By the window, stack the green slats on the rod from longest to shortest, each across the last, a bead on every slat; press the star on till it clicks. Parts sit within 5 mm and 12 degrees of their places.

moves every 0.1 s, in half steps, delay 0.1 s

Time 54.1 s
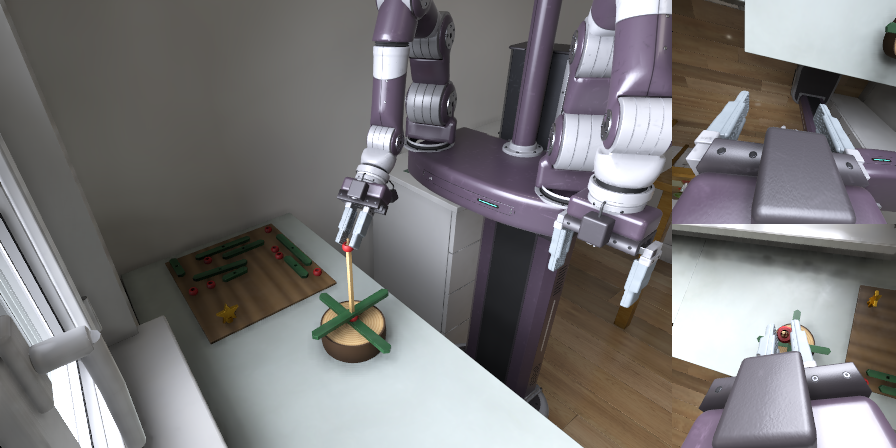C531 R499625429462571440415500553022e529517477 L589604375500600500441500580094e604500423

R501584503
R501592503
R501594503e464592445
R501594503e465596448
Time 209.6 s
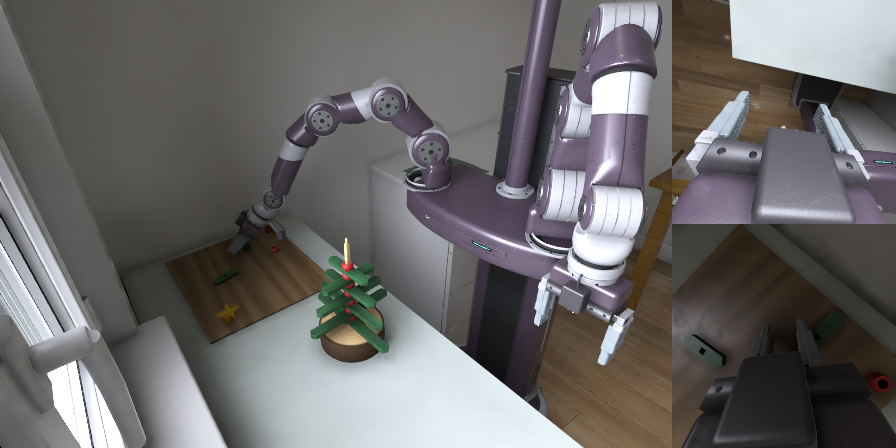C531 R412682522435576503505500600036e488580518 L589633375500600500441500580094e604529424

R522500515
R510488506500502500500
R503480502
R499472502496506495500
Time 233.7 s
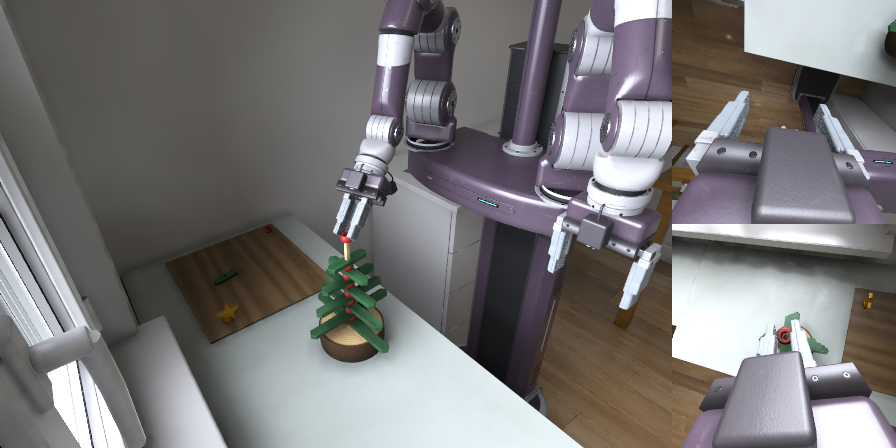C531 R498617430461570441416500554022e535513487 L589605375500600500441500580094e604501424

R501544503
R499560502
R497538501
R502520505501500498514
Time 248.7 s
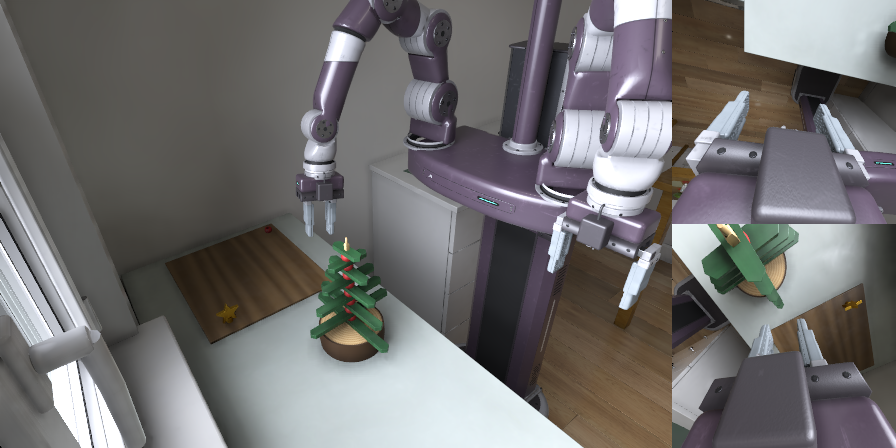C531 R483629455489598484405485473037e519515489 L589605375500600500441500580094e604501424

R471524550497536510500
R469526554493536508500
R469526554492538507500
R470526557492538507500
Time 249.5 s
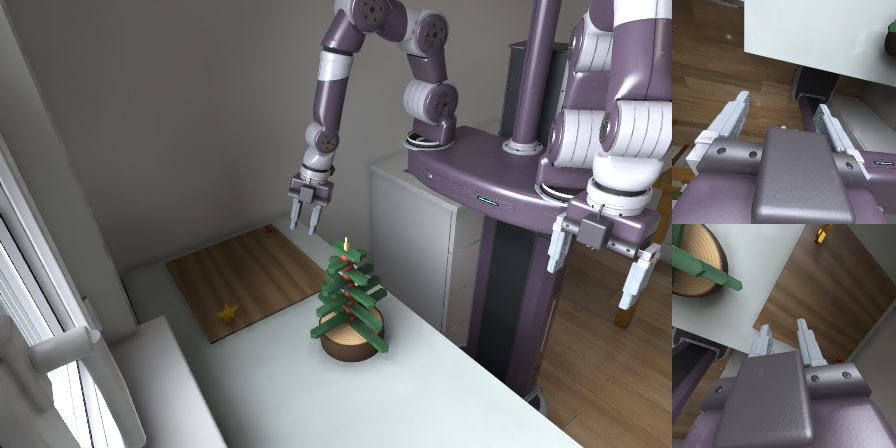C531 R470640476470595487407475528037e510521496 L589605375500600500441500580094e604501424

R469526558490536506500
R469526558491538508500
R469526558491538508500
R469526558491538508500
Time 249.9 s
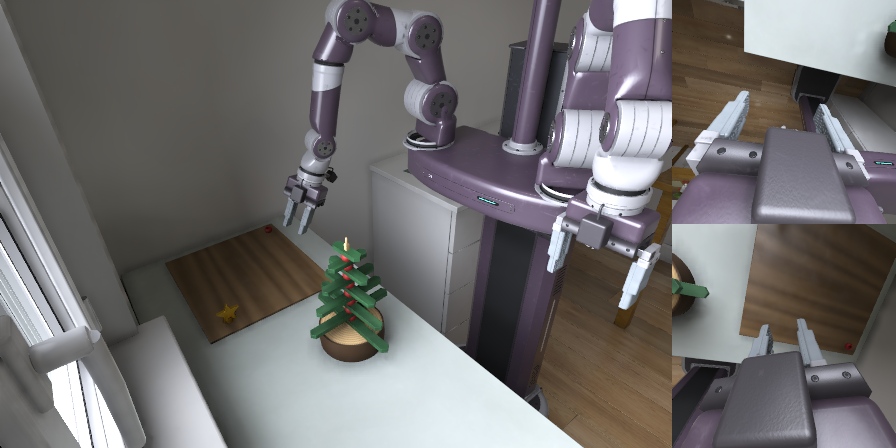C531 R463646488462592488420474554037e504527502 L589605375500600500441500580094e604501424

R469526558491536508500
R469524558490536510500
R468526560490538510500
R468526560490538510500
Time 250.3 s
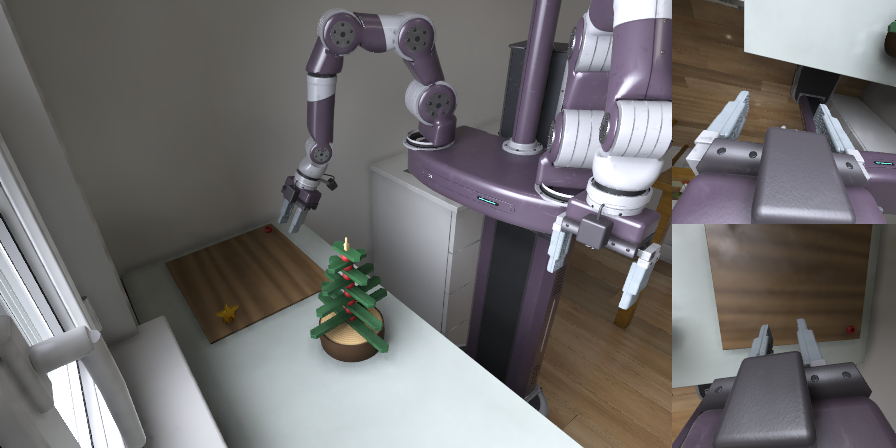C531 R456652500454589492439475575037e498534508 L589605375500600500441500580094e604501424

R468526560490536510500
R467528562490536510500
R467528562489536512500
R467528562490536513500
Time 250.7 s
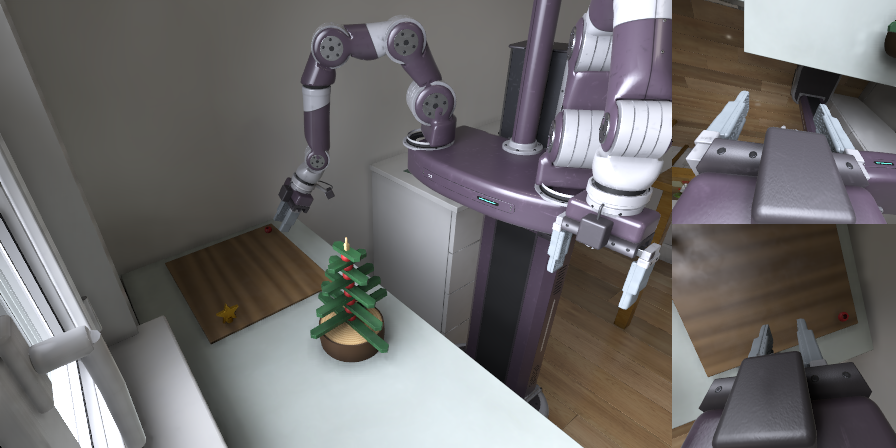C531 R449658513447585498463479590037e493542515 L589605375500600500441500580094e604501424

R468528565490536513500
R467528566488534514500
R466528568488534514500
R466530568488534514500
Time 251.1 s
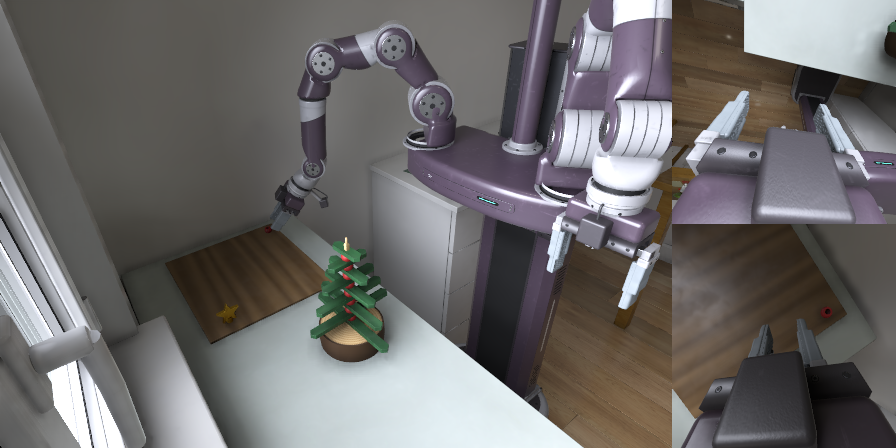C531 R442665527440580505489485598037e490552523 L589605375500600500441500580094e604501424

R464530567488534516500
R464528567488534516500
R470524561489530515500
R475520552490524513500
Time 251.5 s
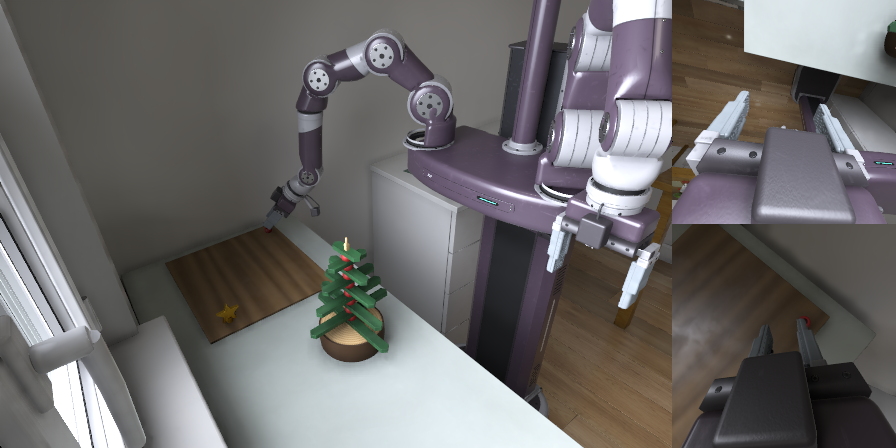C531 R433672543434573515517495598037e487562530 L589605375500600500441500580094e604501424

R483516539492518509500
R492508523497510505500
R497502510
R500498504499502502500
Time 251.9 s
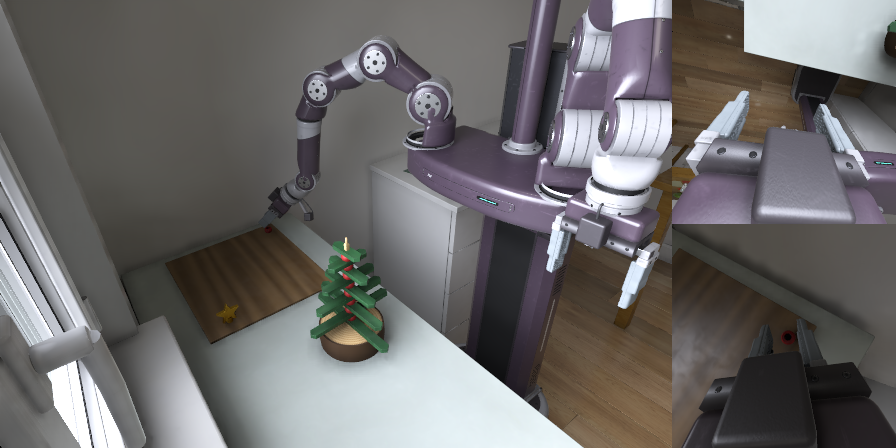C531 R430675548432571518525500597037e487567533 L589605375500600500441500580094e604501424

R502498501
hold
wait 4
R503498499
R504498498
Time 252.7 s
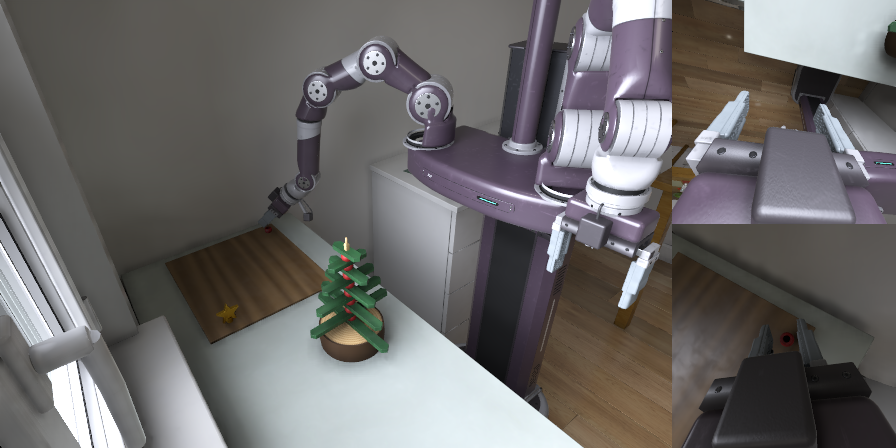C531 R430675548432571518526500597037e487567533 L589605375500600500441500580094e604501424

hold
hold
hold
R503506499
R504516498
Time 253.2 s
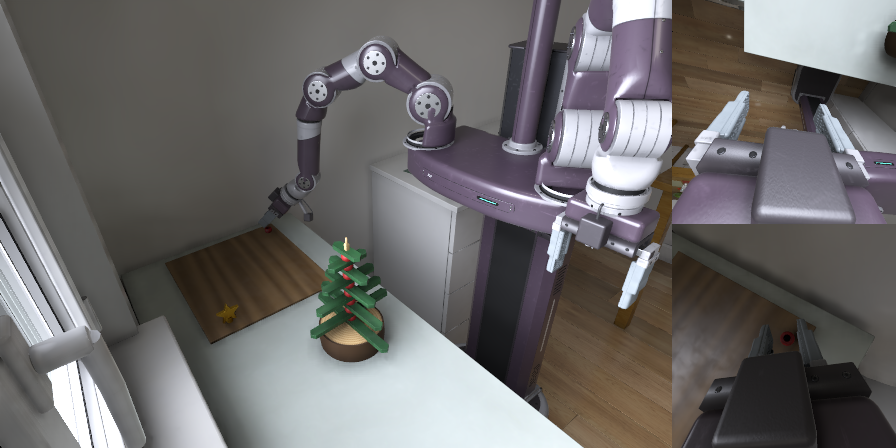C531 R430675548432571518526500597037e487567533 L589605375500600500441500580094e604501424

R504524498
R501524498
R503520499
R502512501
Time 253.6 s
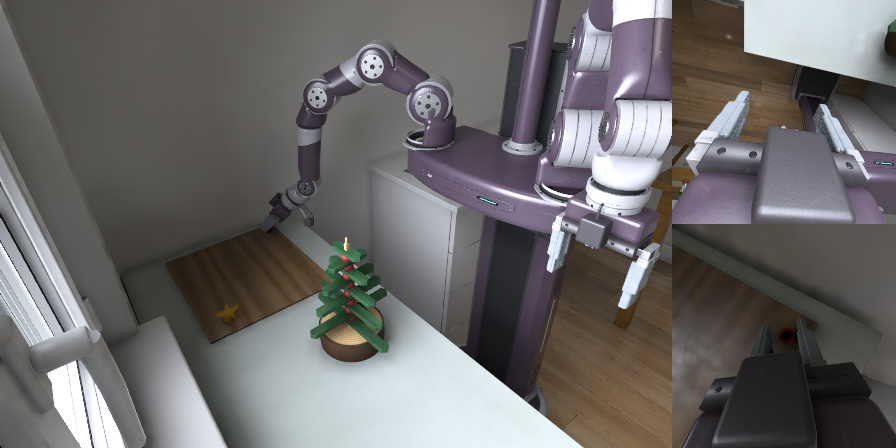C531 R431680548432571518526500597037e486572533 L589605375500600500441500580094e604501424

R502504501
hold
hold
R503498499500500500477
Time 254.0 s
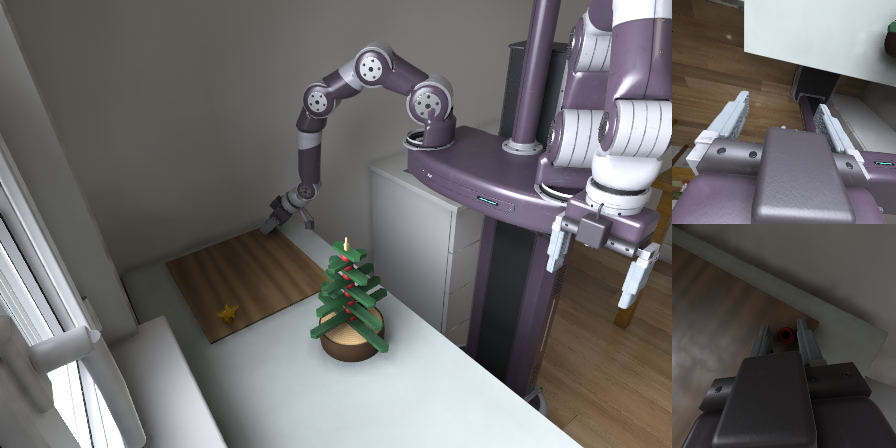C531 R431682548432571518526500597037e486573533 L589605375500600500441500580094e604501424

hold
hold
hold
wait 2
R501484498
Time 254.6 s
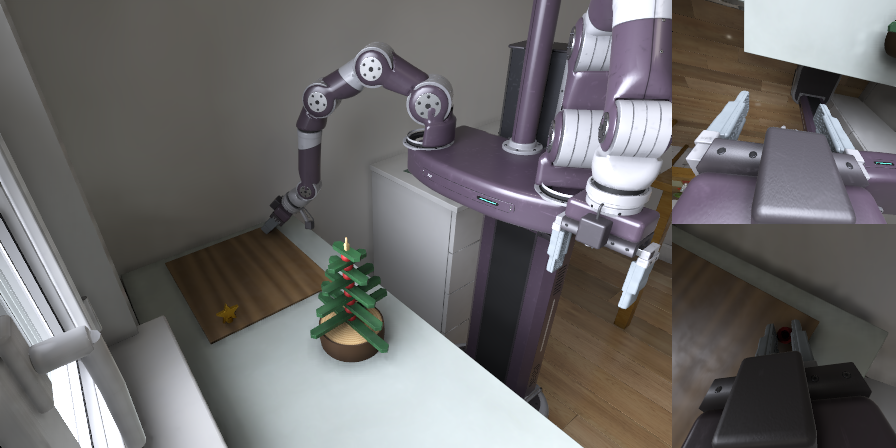C531 R431682548432571518526500597023e486573533 L589605375500600500441500580094e604501424

R504468493500498500500
R512456475500494500500
R521448455500490500500
R529442432500486500500
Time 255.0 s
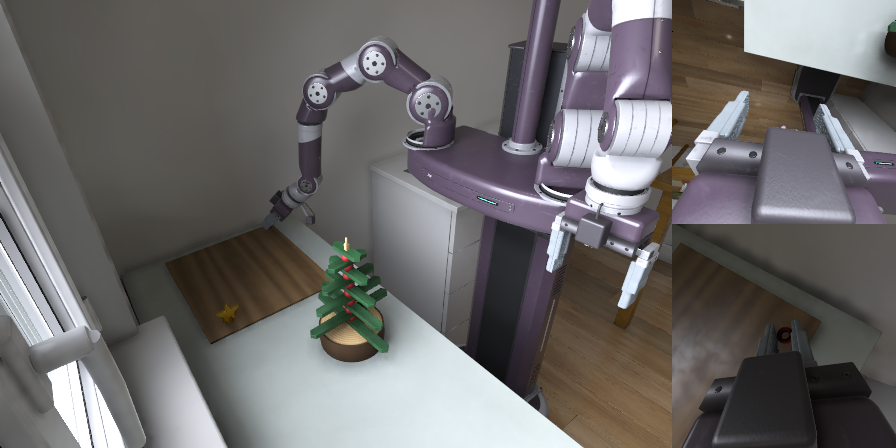C531 R433673543431571515522500598023e487564530 L589605375500600500441500580094e604501424

R536442417500482500500
R538444409500478500500
R538444409500476500500
R539444407499476502500
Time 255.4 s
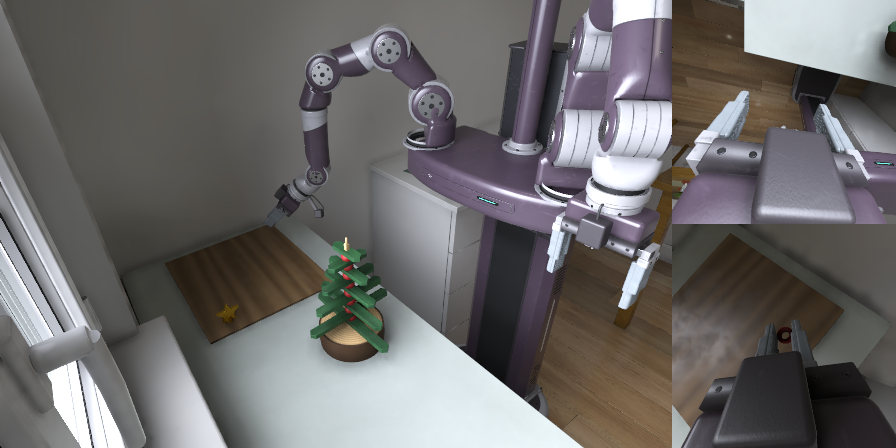C531 R441661524430571506508499600023e491551520 L589605375500600500441500580094e604501424

R539444407499476502500
R537444406498474499500
R540444405498472499500
R540444405500472500500
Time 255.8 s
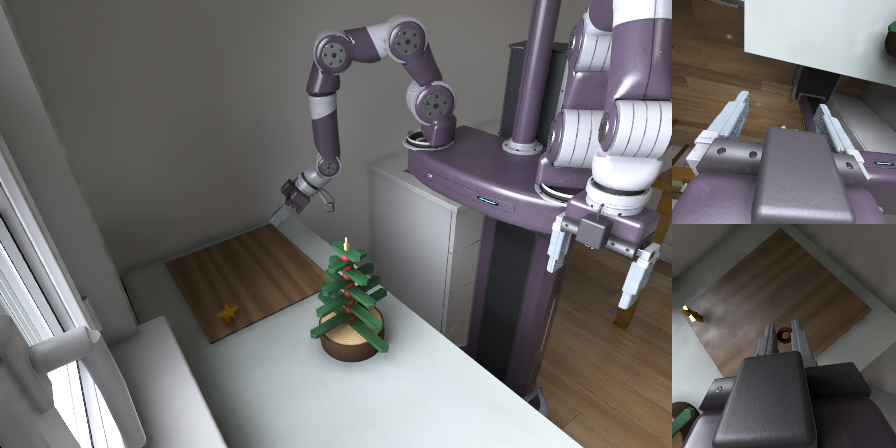C531 R449649504430571493489500599023e498539509 L589605375500600500441500580094e604501424

R540444405500472500500
R539444407498472499500
R541444408498470499500
R542444406497470501500
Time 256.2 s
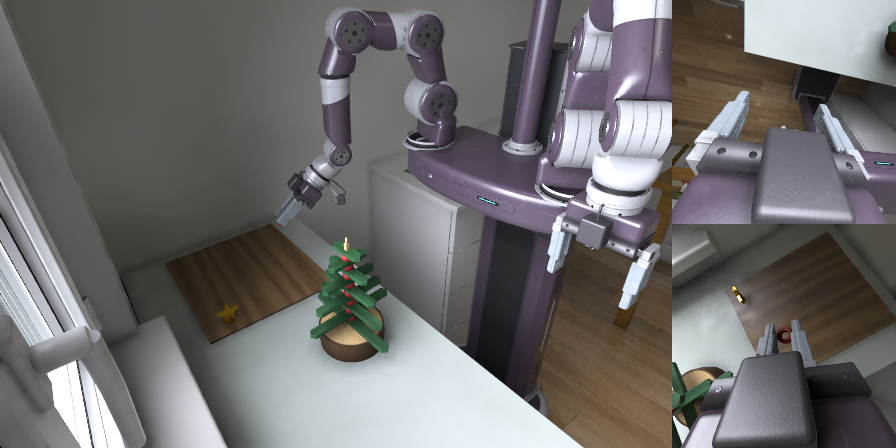C531 R457637484433571479470499595023e508528500 L589605375500600500441500580094e604501424

R542444406497470501500
R542442406498468499500
R543444407498468499500
R544444406498470499500
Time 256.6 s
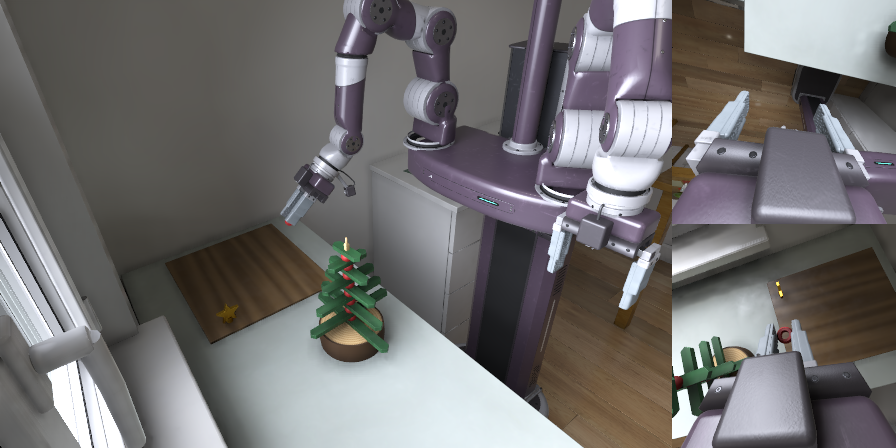C531 R466625465439571465450499586023e519518495 L589605375500600500441500580094e604501424

R548446408498470499500
R556450410498468499500
R564454412498468499500
R574462418500468500500
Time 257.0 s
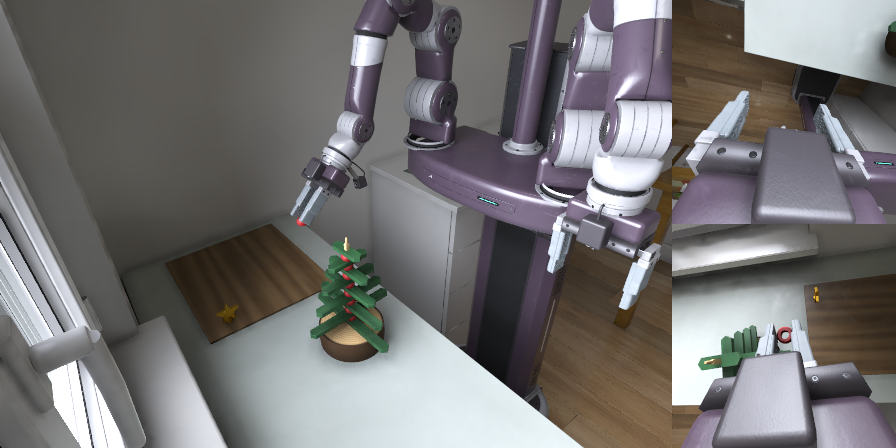C531 R479614443449570451430499572023e530511493 L589605375500600500441500580094e604501424

R582470424500468500500
R580482440498470499500
R573490456499474497500
R555496471499480497500
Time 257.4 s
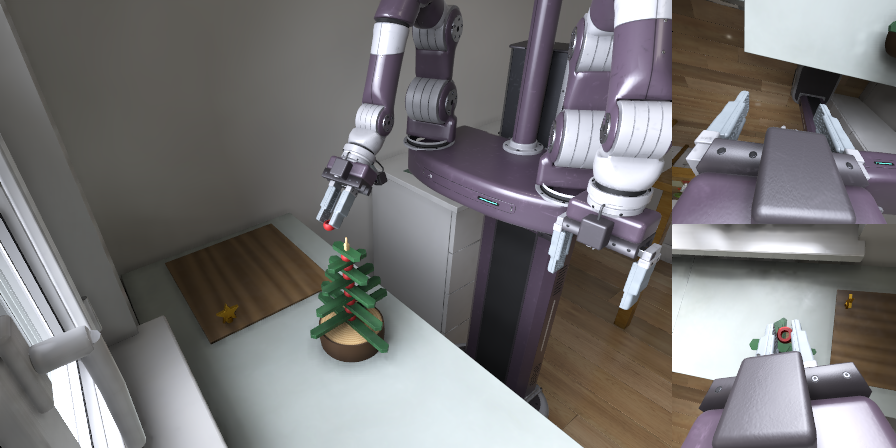C531 R494611432458571443419499558023e537509492 L589605375500600500441500580094e604501424

R535500483498488499500
R517500494498494499500
hold
R502500501
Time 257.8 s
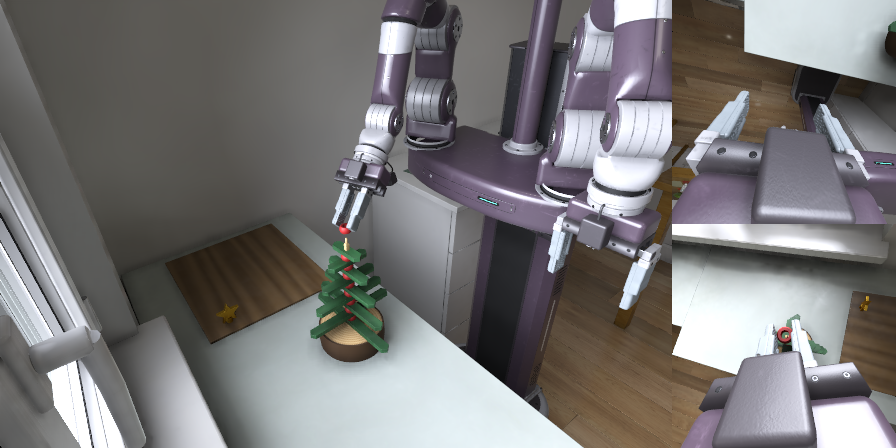C531 R498611430462571440416500554023e538509492 L589605375500600500441500580094e604501424

hold
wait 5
R498498503
hold
hold
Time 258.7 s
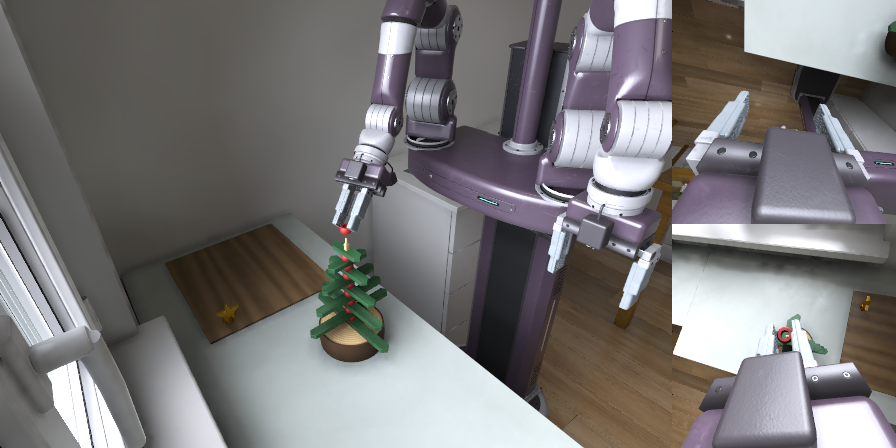C531 R498611430462571440416500554023e538509492 L589605375500600500441500580094e604501424

hold
R501504503
R502510504
R502516504
R501518503
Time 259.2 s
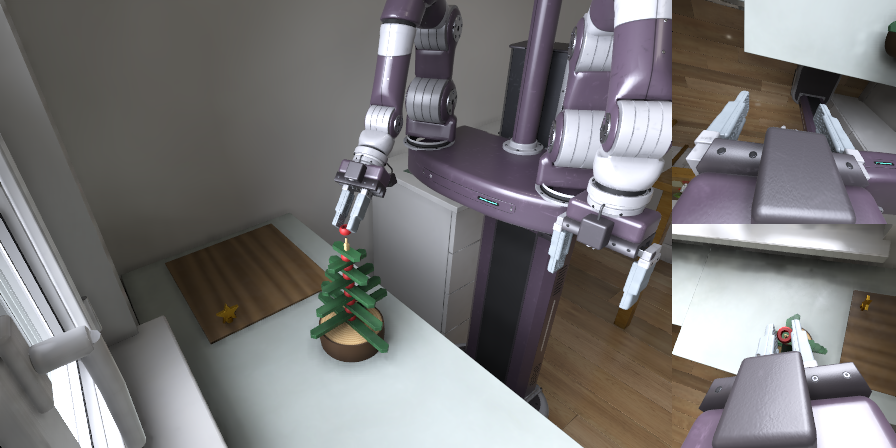C531 R499612430462571440416500554023e537510491 L589605375500600500441500580094e604501424

R499518502
R501520503
R502524501
R502526501
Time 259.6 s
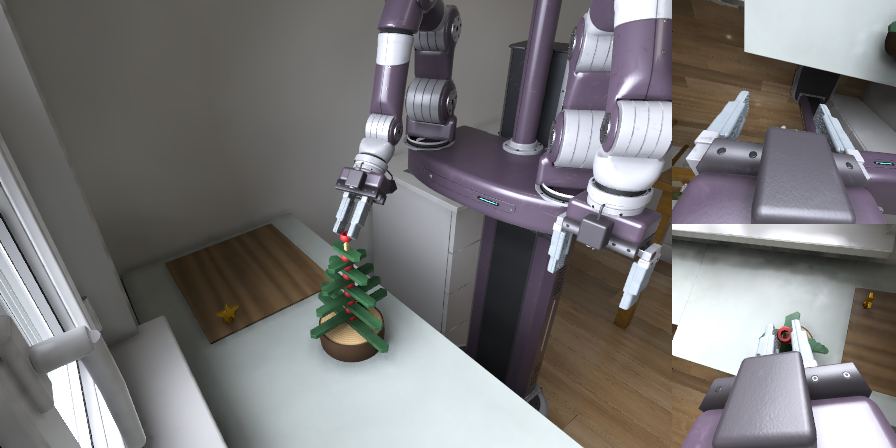C531 R499617430462571440416500554023e535513487 L589605375500600500441500580094e604501424

R501522503
R499522502504500498512
R497514501
hold
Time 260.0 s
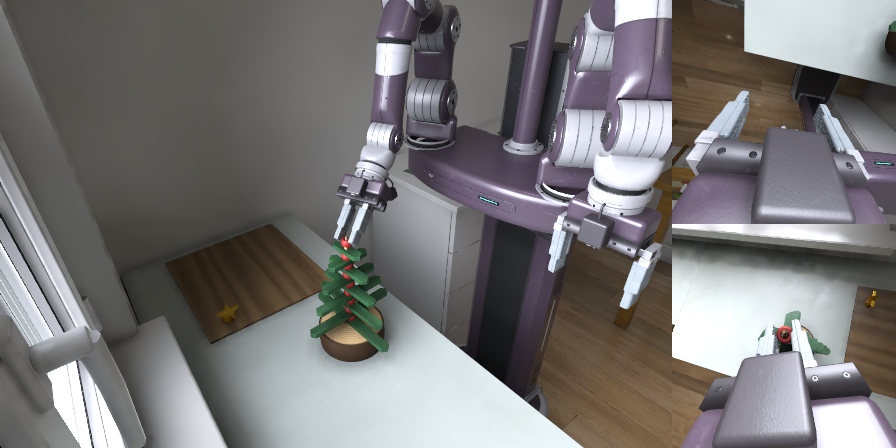C531 R498621430462571440416500554035e534515485 L589605375500600500441500580094e604502424

R502498504500500500500
hold
hold
hold
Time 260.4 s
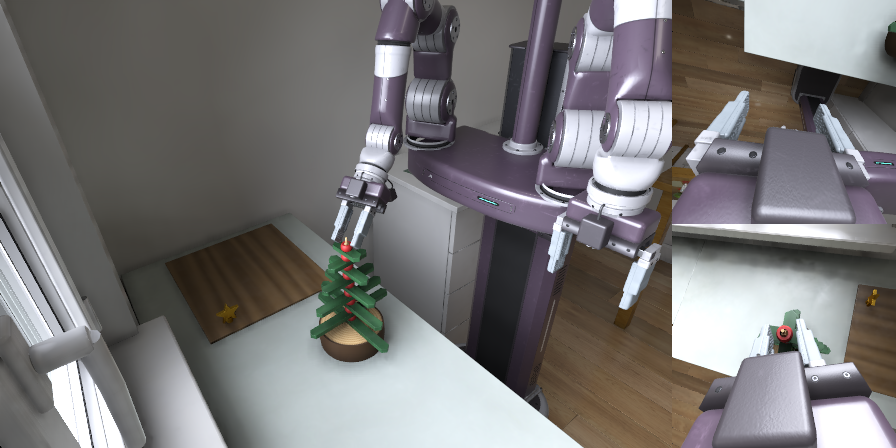C531 R499621430462571440416500554035e534515485 L589605375500600500441500580094e604501424

hold
R501484503
R498468503
R482456504504504498500
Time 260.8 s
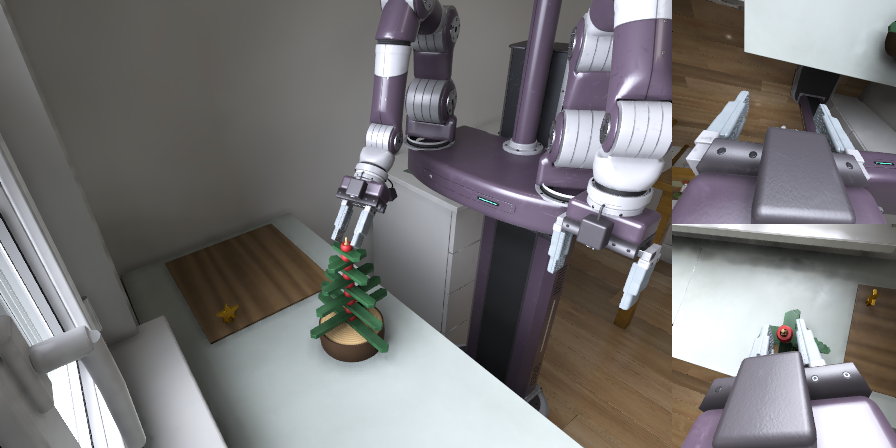C531 R499618430462571440416500554035e535513487 L589605375500600500441500580094e604501424

R461458503509508496497
R430478502512514495500
R404504503513520493500
R392522503514520492500
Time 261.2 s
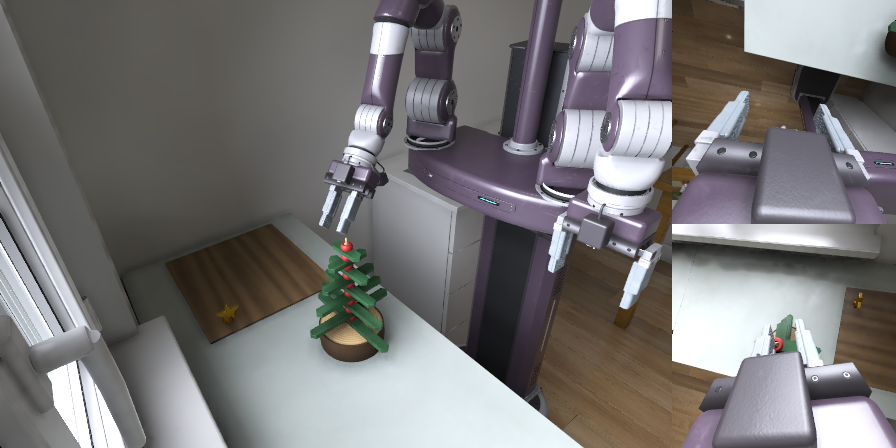C531 R485613431460577450421499562032e532510489 L589605375500600500441500580094e604501424

R392532508515520490500
R401544513515518490500
R409556520513516489500
R416568523513514489500
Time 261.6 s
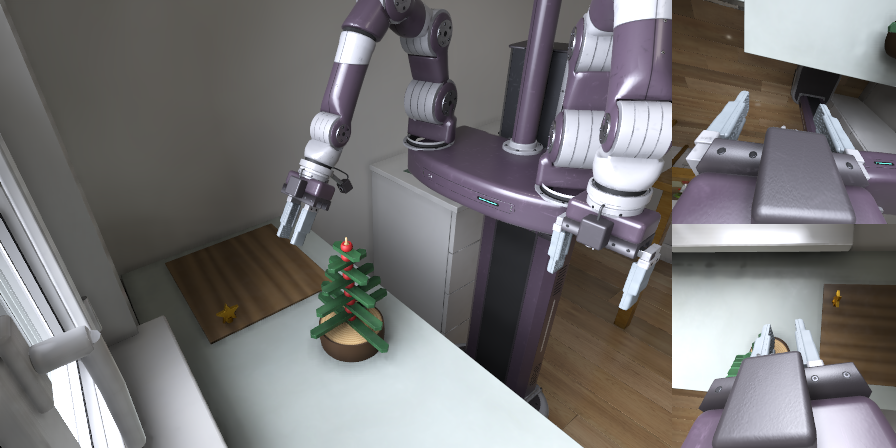C531 R463623432461585464430498571032e517519482 L589605375500600500441500580094e604501424

R422576527513512489500
R429584529511512488500
R435586530511512488500
R439588530508510491500
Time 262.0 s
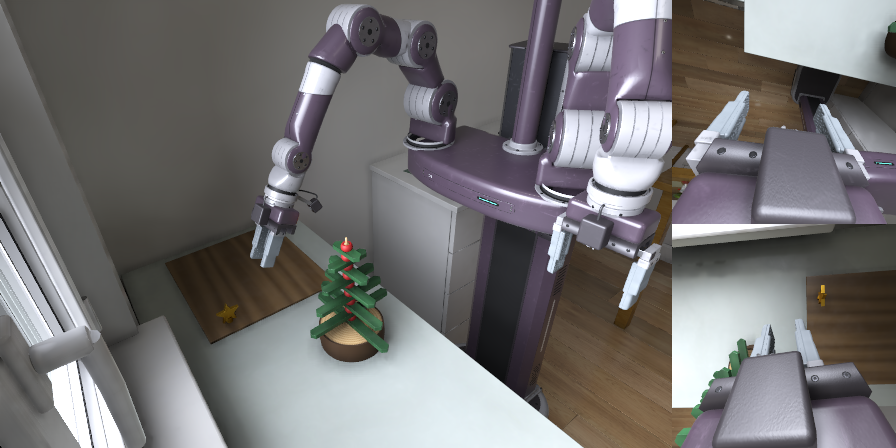C531 R448640437468591476436498577032e503534478 L589605375500600500441500580094e604501424

R439590530506508494500
R437586526502508497500
R436582524498508499500
R440570521496506502500
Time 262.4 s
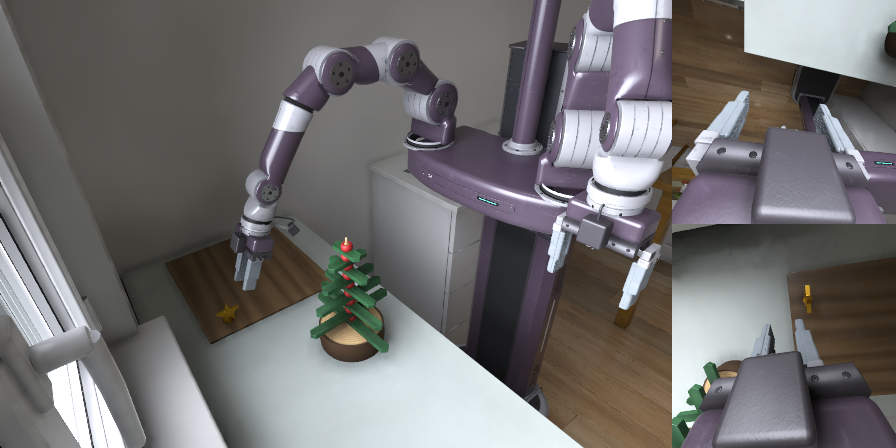C531 R434659442471593480440499580032e491553478 L589605375500600500441500580094e604501424

R446554518496506502500
R461534512
R475518507
R489508503
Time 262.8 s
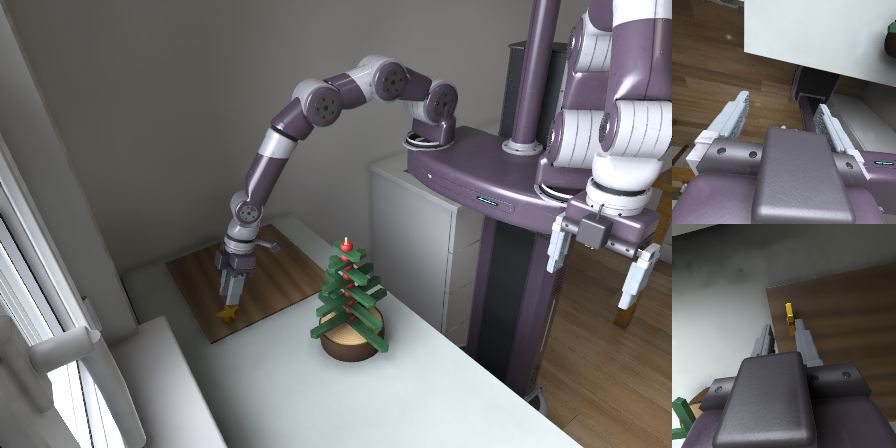C531 R426667445470593479442500582032e486564480 L589605375500600500441500580094e604501424

R497502501499502502500
hold
R502498501
hold
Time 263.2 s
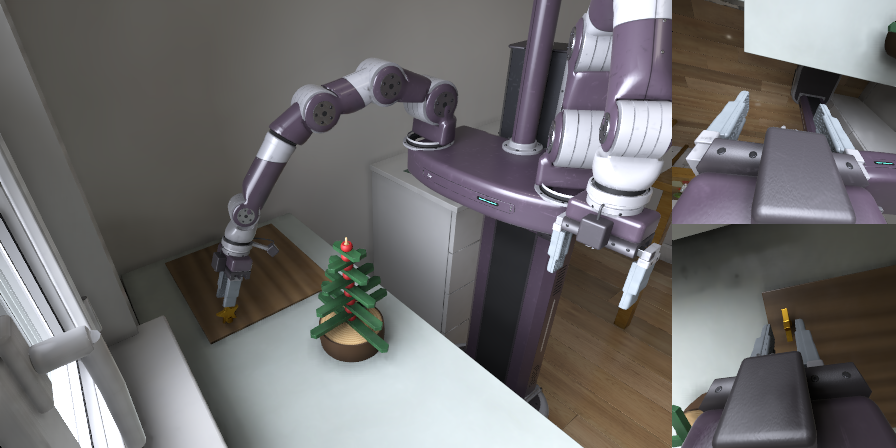C531 R425668445469593479443500582032e486565480 L589605375500600500441500580094e604501424

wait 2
R501502503
R500508504
R499516506
R500524504
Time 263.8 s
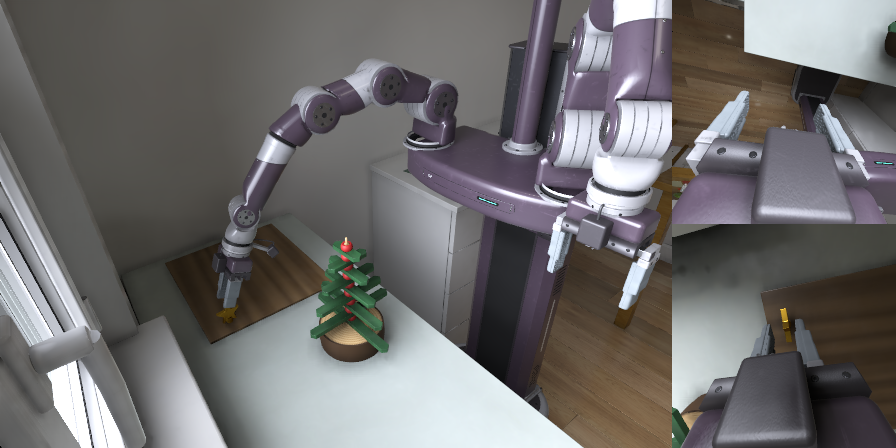C531 R424670446469593479443500582032e485567480 L589605375500600500441500580094e604501424

R501528503
R501528503
R501522503
R502514501
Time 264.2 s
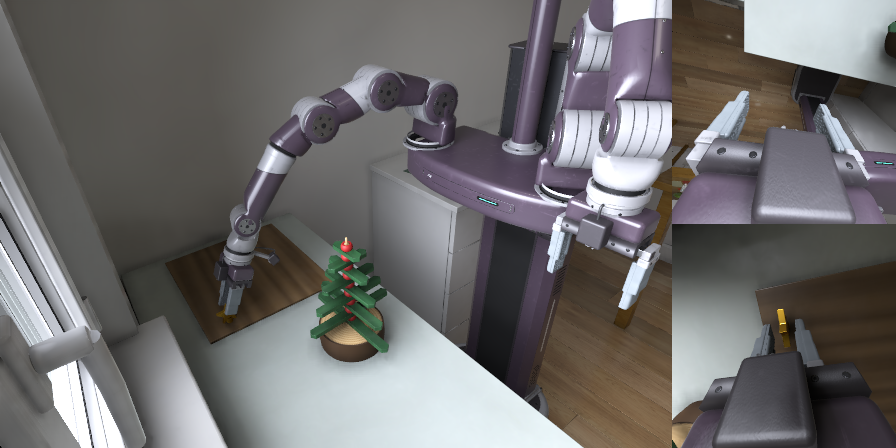C531 R424676446469593479443500582032e485573480 L589605375500600500441500580094e604501424

hold
hold
R502498501
R502498501500500500468
hold
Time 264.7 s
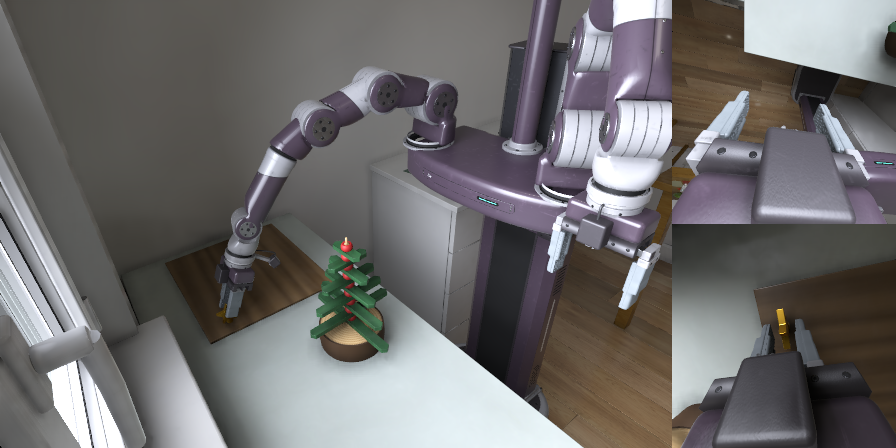C531 R424677446469593479443500582032e485573480 L589605375500600500441500580094e604501424

hold
R502500501
hold
hold
R502484501
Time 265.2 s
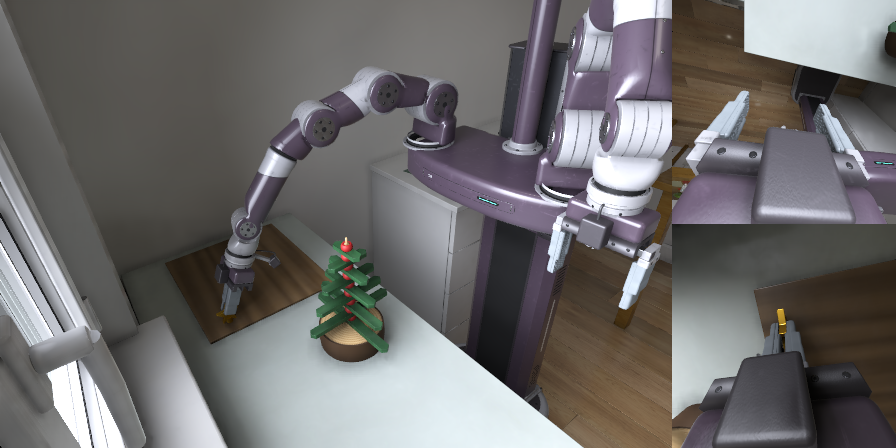C531 R424677446469593479443500582010e485573480 L589605375500600500441500580094e604501424

R506468501500496500500
R520450497500488500500
R538442494503478499500
R552434490505470496500
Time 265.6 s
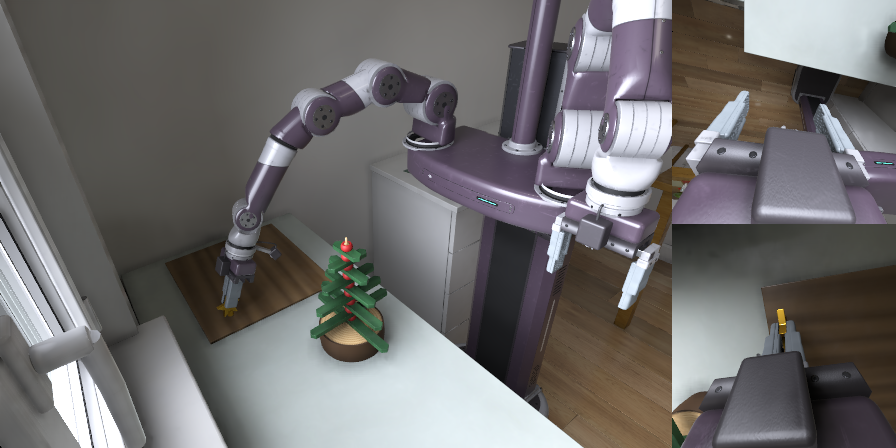C531 R430667445472593477434499575010e487563480 L589605375500600500441500580094e604501424

R559432490505464496500
R561434489505462496500
R562436487505462496500
R562436487505460496500
